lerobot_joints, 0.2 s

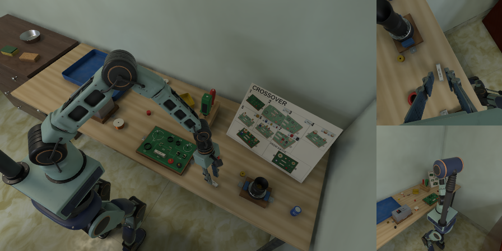R joints 38 48 -21 98 2 25 51, 318 -491 57, -8 -29 -95, -97 23 1, 35. Torso joints 387. Base. Camera -121 -591 1010, 54 27 -80, 46 -89 1
{"j1.pos": 37.5, "j2.pos": 47.9, "j3.pos": -20.7, "j4.pos": 98.4, "j5.pos": 2.2, "j6.pos": 25.4, "j7.pos": 50.7, "grip.pos": 25, "t1.pos": 386.9, "forward.pos": 0.0, "left.pos": 0.0, "turn_left.pos": 0.0}

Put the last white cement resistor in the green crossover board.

{"j1.pos": 37.6, "j2.pos": 49.9, "j3.pos": -20.7, "j4.pos": 97.5, "j5.pos": 2.9, "j6.pos": 24.7, "j7.pos": 51.6, "grip.pos": 25, "t1.pos": 386.9, "forward.pos": 0.0, "left.pos": -0.1, "turn_left.pos": 0.0}
